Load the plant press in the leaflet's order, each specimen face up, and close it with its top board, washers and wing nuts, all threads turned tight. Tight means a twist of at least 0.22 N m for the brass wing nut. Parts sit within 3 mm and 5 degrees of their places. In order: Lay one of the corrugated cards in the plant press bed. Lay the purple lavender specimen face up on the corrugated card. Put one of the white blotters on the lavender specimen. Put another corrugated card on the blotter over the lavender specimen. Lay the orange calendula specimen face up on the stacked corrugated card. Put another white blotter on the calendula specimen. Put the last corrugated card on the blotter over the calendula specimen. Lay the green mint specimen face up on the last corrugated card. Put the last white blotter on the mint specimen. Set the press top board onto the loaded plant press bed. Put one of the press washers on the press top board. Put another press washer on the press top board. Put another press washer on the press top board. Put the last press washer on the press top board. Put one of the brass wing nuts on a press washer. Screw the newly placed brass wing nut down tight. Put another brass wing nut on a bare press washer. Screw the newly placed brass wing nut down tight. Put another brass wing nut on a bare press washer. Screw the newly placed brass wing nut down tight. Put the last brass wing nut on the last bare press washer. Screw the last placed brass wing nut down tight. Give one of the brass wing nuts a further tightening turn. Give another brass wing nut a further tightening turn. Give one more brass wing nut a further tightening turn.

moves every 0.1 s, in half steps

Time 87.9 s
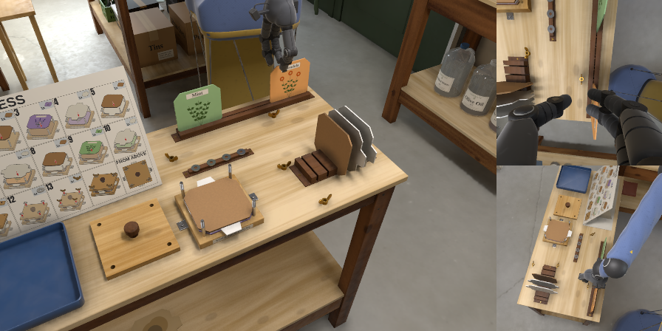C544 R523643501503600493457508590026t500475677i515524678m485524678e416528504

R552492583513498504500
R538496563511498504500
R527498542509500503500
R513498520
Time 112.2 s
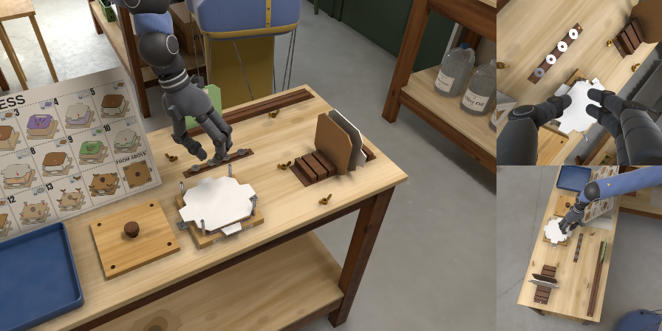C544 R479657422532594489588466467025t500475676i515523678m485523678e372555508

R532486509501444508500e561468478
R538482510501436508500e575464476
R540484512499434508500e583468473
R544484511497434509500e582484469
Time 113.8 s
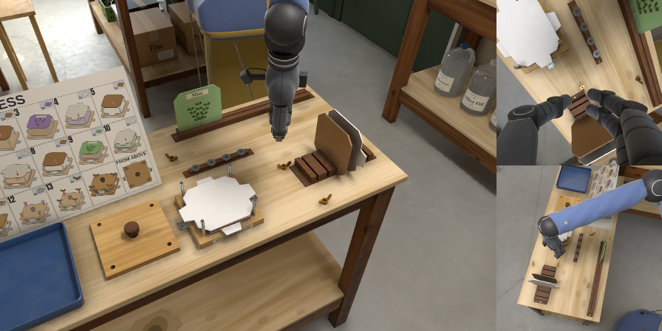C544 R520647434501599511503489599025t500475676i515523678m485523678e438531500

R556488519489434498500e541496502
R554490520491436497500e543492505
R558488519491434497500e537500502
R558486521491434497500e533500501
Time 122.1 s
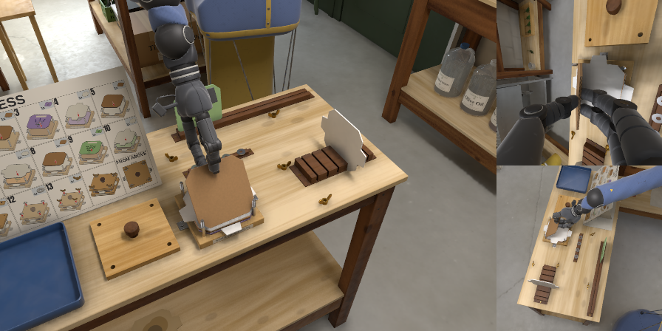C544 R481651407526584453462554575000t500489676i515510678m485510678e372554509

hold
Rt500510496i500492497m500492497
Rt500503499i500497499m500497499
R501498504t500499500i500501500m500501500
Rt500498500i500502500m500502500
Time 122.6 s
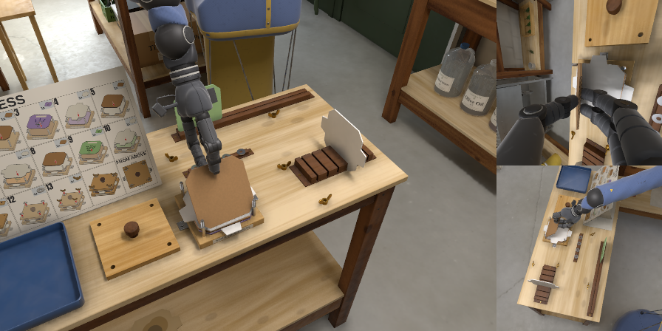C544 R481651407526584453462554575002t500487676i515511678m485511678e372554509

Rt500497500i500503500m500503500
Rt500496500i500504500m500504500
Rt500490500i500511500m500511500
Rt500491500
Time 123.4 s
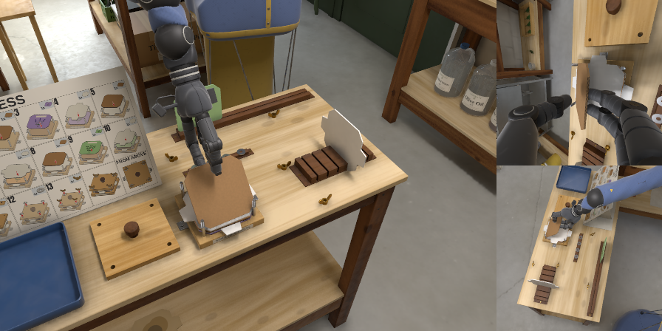C544 R481652407526584453462554575025t500475676i515523678m485523678e372554509

R495512517
R489528522
R486542527
R490552528e486526498
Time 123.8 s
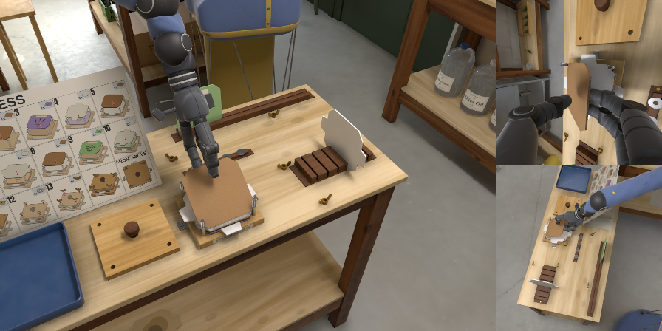C544 R478659412526584453462554575025t500475676i515523678m485523678e369557510

R491552522
R495546517
R494540515500500502500
R496526515505500503500
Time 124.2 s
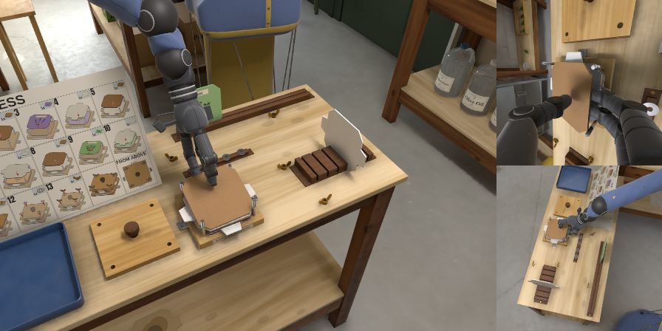C544 R477669415525585453462553575026t500475676i515523678m485523678e367562509

R495516517507500503500
R493504519511500504500
R490496524515500508500
R493480519520500511500
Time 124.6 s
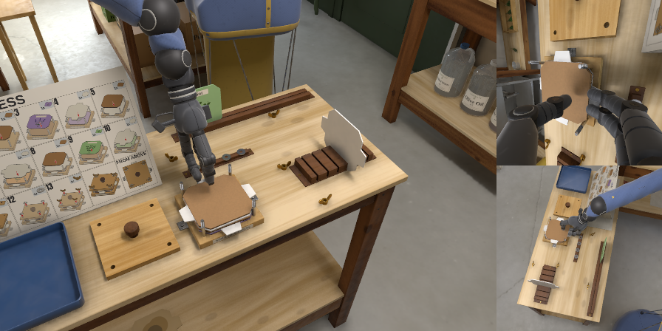C544 R475670419522589461460545580026t500475676i515523678m485523678e368561509

R495466517522500513500e541462489
R496446523522500513500e542450495
R495434535522502513500
R493430560520502511500
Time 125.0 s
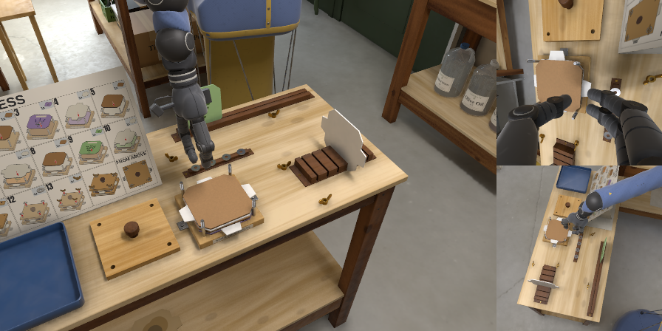C544 R473660425515596475457529586026t500475676i515523678m485523678e375551509

R493436580516500510500
R489444597514500510500
R486454605513502508500e486466527
R487458609513502508500
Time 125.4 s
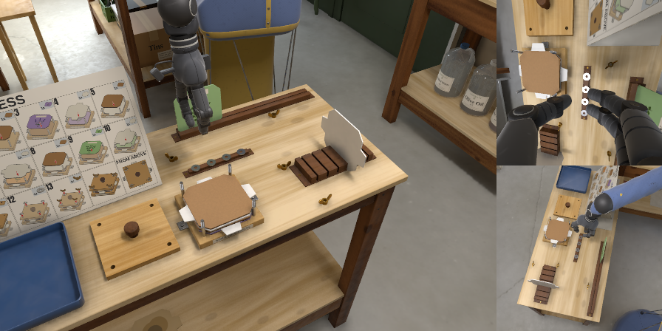C544 R471650445510598483457520588026t500475676i515523678m485523678e373544514

R488462613513500508500
R488466615513500508500e480478527
R487468611513500508500e482478527
R486474605516500510500e489480520
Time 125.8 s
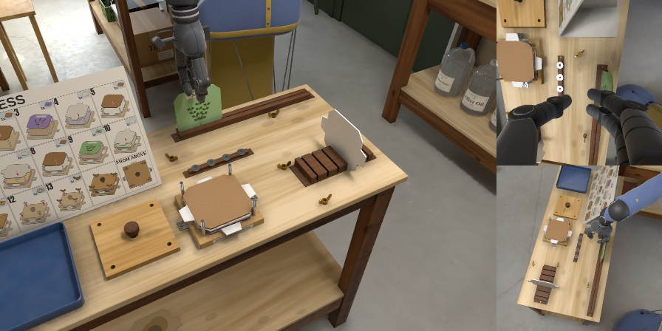C544 R468643468505599491456511589026t500475676i515523678m485524678e368538521

R489482597518500509500e501468520
R495490570515502508500e513458518
R497494547513502506500e514468512
R500498524
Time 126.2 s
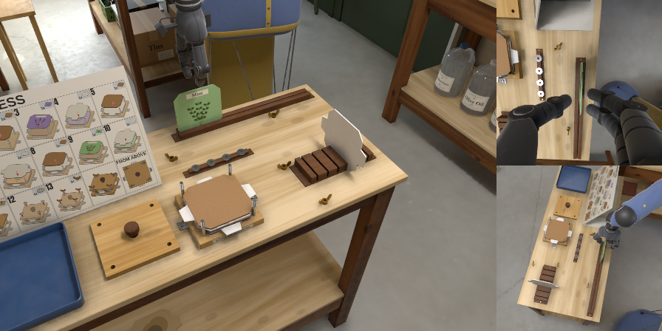C544 R467642481500600500457500590026t500475676i515523678m485524678e369531525

R500498510
hold
hold
hold
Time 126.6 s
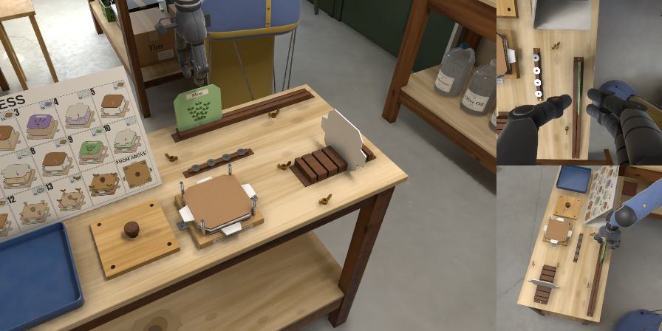C544 R466642481500600500457500590026t500475676i515523678m485523678e370530525

hold
hold
R500504502t500505500i500495500m500495500
R500512502
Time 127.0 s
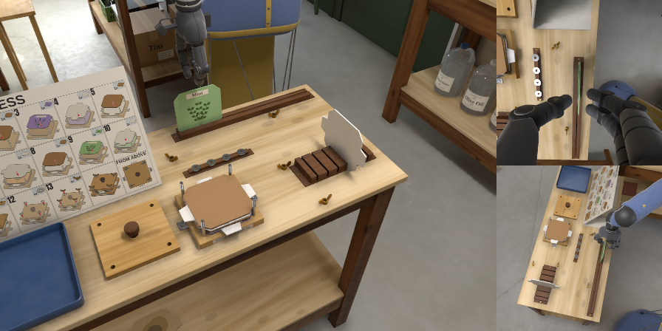C544 R466643481500600501457499590021t500478676i515521678m485521678e370531524

R500522502t500505500i500495500m500495500
R500528502t500504500i500496500m500495500
R501530504t500503499i500498499m500497499
R503528504t500502500i500498500m500498500
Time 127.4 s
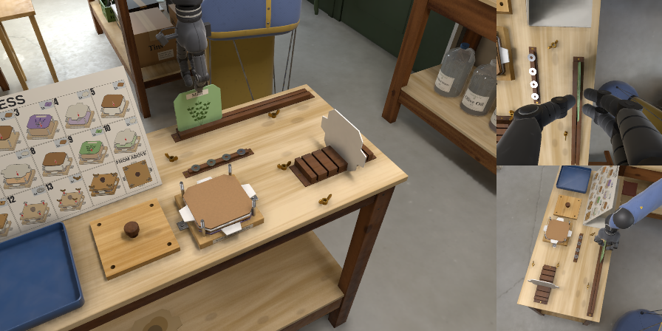C544 R466649481500600501457499590011t500482676i515517677m485516678e370534522

R502524502t500504499i500497499m500497499
R502520502t500500501i500499501m500499501
R500516502t500503499i500497499m500497499
R500510502t500499501i500500501m500501501e502504498
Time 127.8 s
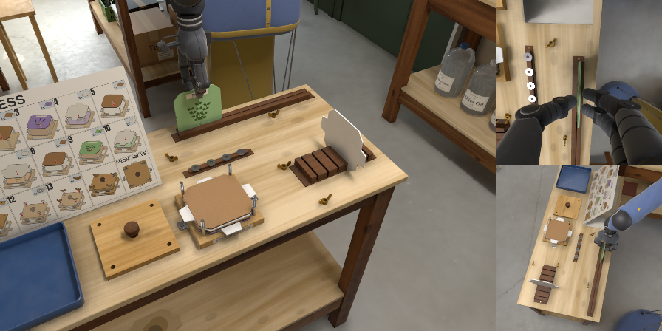C544 R466654481500600501457499590007t500485676i515514677m485514678e370536520

R502504502m500501500e506502497
R503498504
hold
hold
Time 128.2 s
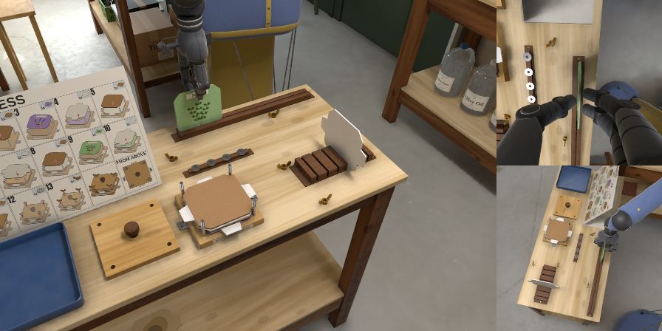C544 R466654481500600501457500590009t500483677i515515678m485515678e370536520

Rt500505500i500495500m500496500
R502498502500500502500i500494500m500495500
Rt500506500i500494500m500495500
R503496504t500505500i500495500m500495500
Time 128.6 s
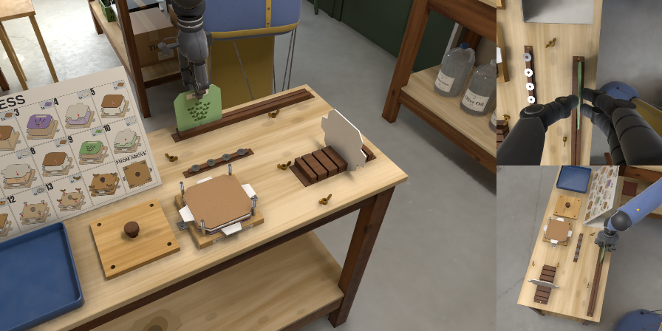C544 R466654481499600501457499590000t500488677i515510679m485511678e371536520

Rt500503499i500497499m500498499
Rt500508496i500493497m500494497
Rt500513493i500489494m500490495
Rt500514492i500489494m500490495
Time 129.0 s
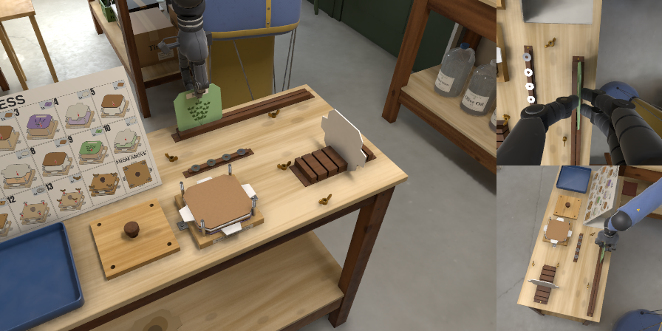C544 R466654481499600501457499590000t500490676i515509678m485510678e371536520

Rt500514493i500488495m500489496
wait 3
R500496502
R500488502
R502478502
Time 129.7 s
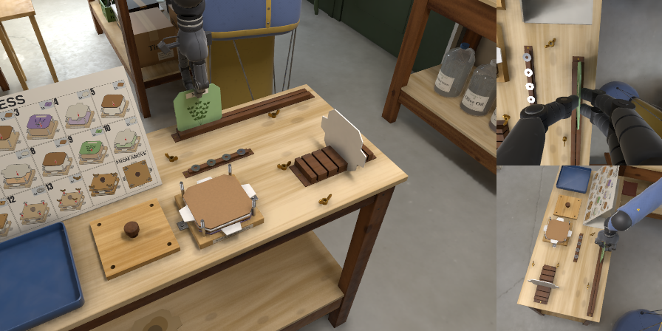C544 R466653481499600501457499590000t500490676i515509678m485510678e370535520

R502464502498500498500
R503452495493500497500
R505446481487500494500
R510448460480500489500e472494527
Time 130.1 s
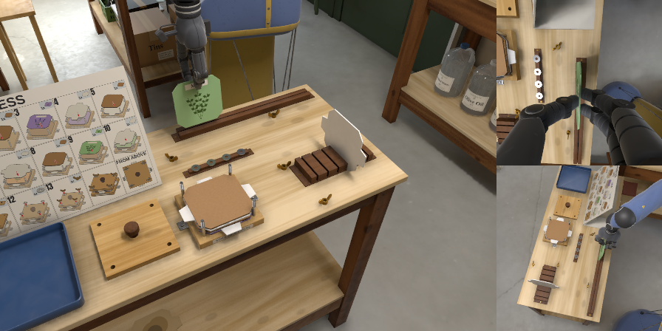C544 R466645479502600496457504590000t500490676i515509678m485510678e368533524

R516460435473500486500e473504521
R519468414471500486500e477514508
R522476399471500486500e485520496
R523478393474500488500e491522491
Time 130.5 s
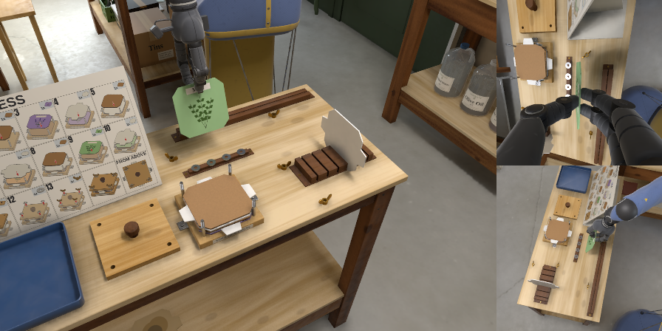C544 R470638461511597478458525587000t500490676i515509678m485510678e365534526

R524482395474500488500e494524489
R523482393474500488500e496526486
R521486393476500488500e497528482
R523488393476500488500e501530480
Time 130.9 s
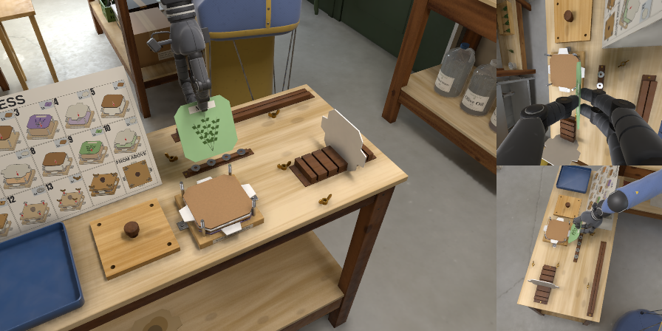C544 R474635438518591463460541582000t500490676i515509678m485510678e366537523

R523492393478500489500e506530475
R522500399480500491500e514530471
R521516414487500494500e519530469
R516532433491500497500e519532469
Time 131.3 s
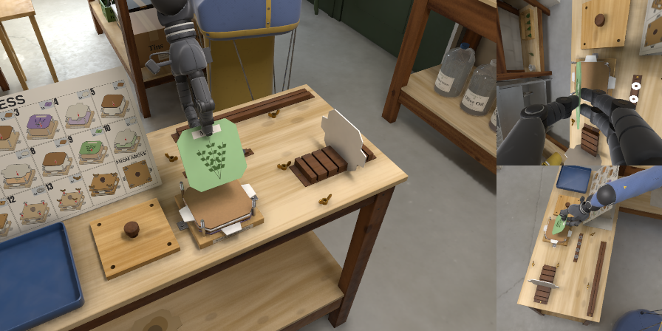C544 R478635417523585453463553577000t500490676i515509678m485510678e370542517

R509546458e510534474
R507550481e503534479
R503542495e500528486
R502524502
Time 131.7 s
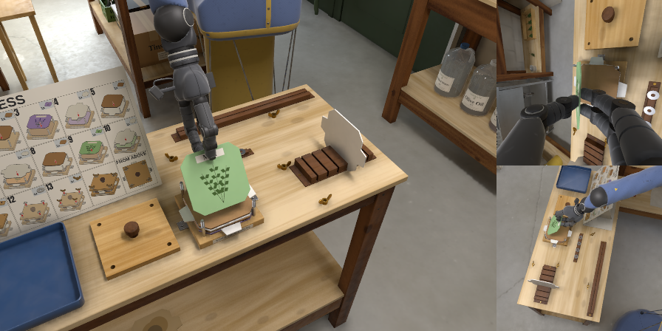C544 R479645410523584451463554576000t500490676i515509678m485510678e372547513

R503512504
hold
hold
hold
hold
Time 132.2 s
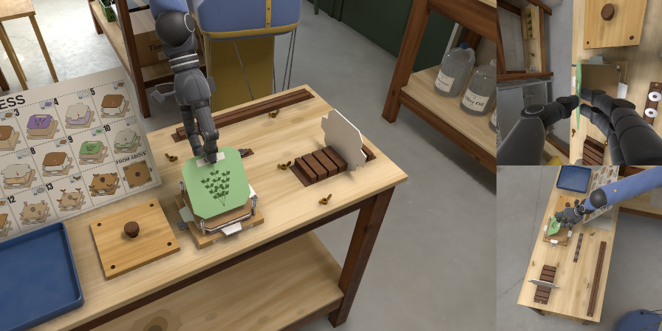C544 R480647410523584451463554576000t500490676i515509678m485510678e372548512

R504500499502500500500
R505506495504500499500
R509512491504500499500
R512514488506500499500
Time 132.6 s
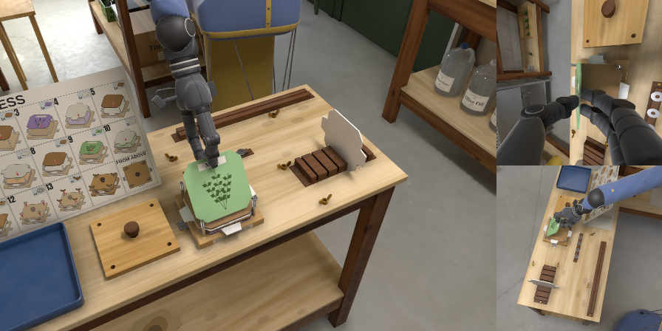C544 R481649409524585453463552577000t500490676i515509678m485510678e374548511

R510508488
R507502493
hold
hold
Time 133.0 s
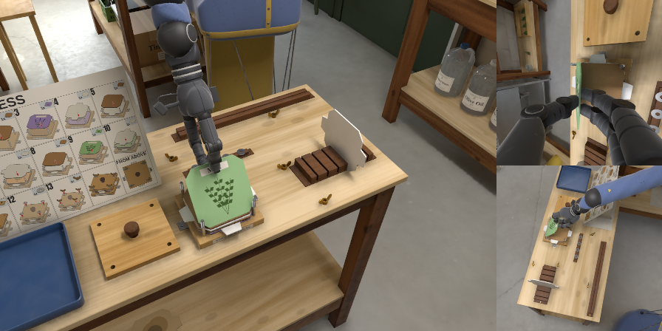C544 R481650407524586455464551578000t500490676i515509678m485510678e376549509

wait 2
R502498502t500510495i500491496m500492496
Rt500504499i500497499m500497499
Rt500499500i500501500m500501500
Rt500498500i500502500m500502500
Rt500497500i500503500m500503500
Rt500496500i500504500m500504500
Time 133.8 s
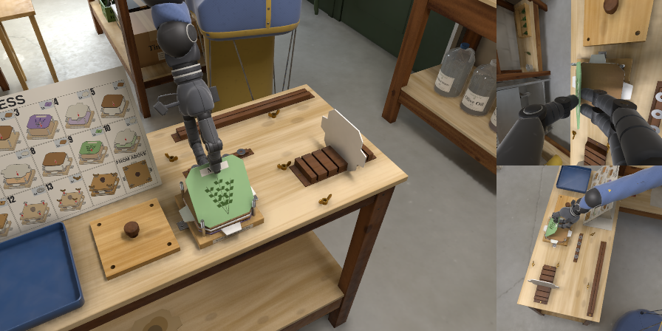C544 R481650407524586455464551578002t500487677i515511678m485512678e376549509

Rt500488500i500513500m500511500
Rt500490500m500510500
Rt500493500
Ri500503500
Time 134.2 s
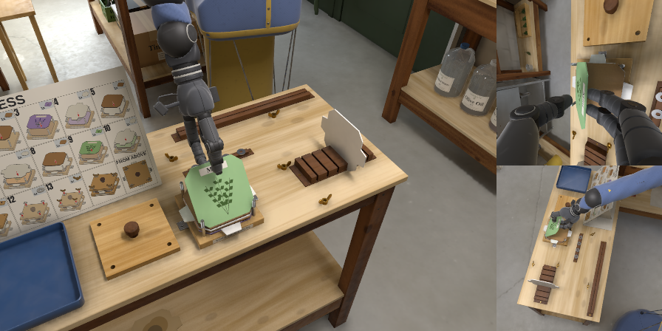C544 R482650407524586455464551578024t500476677i515523678m485522678e376549509

R501498504
R498504511
R495514517
R490530526
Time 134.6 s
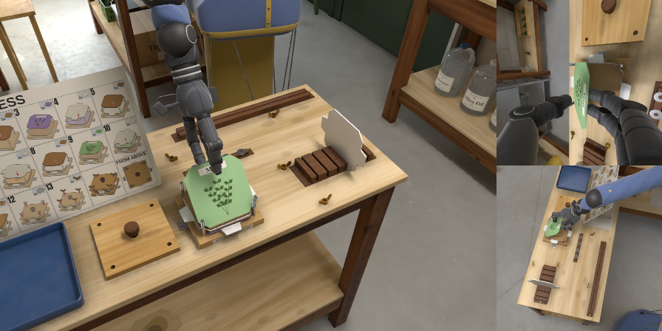C544 R481652408524586454464551578025t500475677i515523678m485523678e375550509

R487544530e471554495
R488552526e470560493
R489556522
R495546517
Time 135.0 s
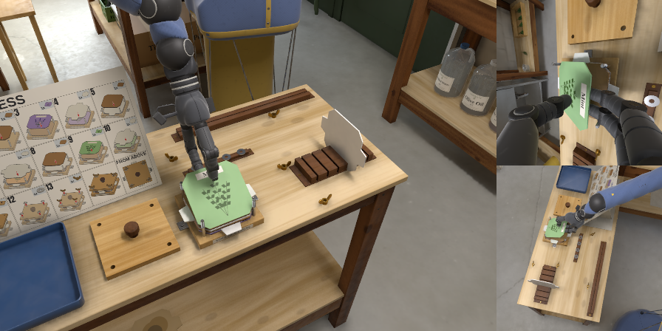C544 R478663413524586454464551578025t500475677i515523678m485523678e369559509

R497538517502500502500
R496524515505500503500
R493514517507500505500
R491502522513500506500
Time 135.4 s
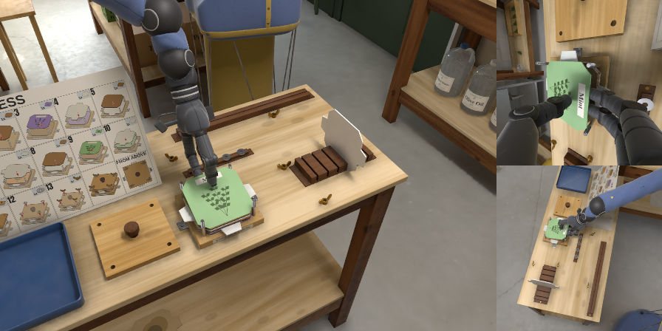C544 R477669416522587457463548579025t500475677i515523678m485523678e369561508

R490492524518500509500
R493476519520500511500
R499462516522502511500e545462489
R508448511522512509500
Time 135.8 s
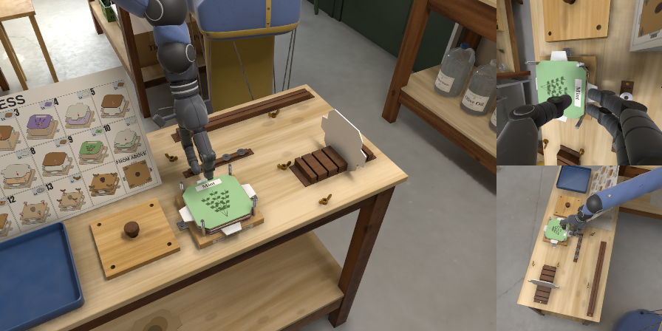C544 R475666420517594469461535585025t500475677i515523678m485523678e374556507

R522440511518526509500
R545446515515540508500
R568456521513550506500
R592462530513554504500e617460469
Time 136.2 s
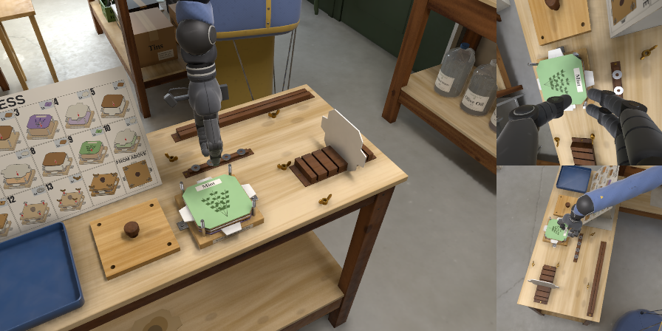C544 R482656423507597477483524596025t500475677i515523678m485523678e389549502

R607464534511552502500e625460472
R614466539509548503500e623472474
R612468539508544501500e618478479
R612472539510542500500e624462492
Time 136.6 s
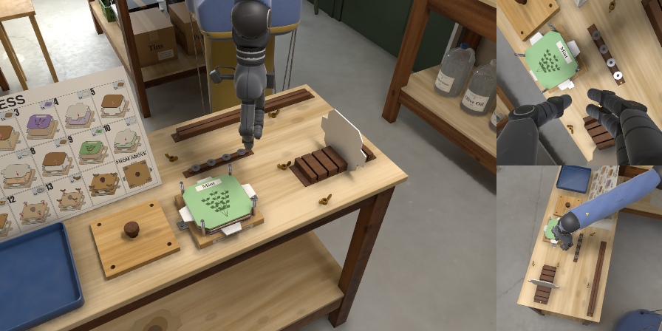C544 R505650430499599483517517597025t500475677i515523678m485523678e413541498

R613472537510542498500e624460500
R614474539508542499500e615476500
R612476539508540497500e610478505
R612478539508540497500e604488504
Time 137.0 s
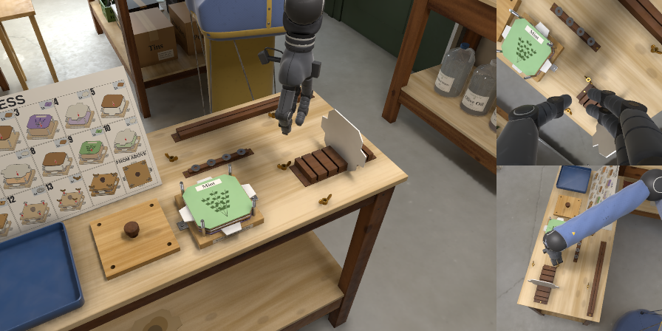C544 R528645437496599490545510589025t500475677i515523678m485523678e438533498

R614478539507542495500e599502500
R611484537509548494500e594502505
R603486534509550492500e582506505
R586490531507552491500e559514499
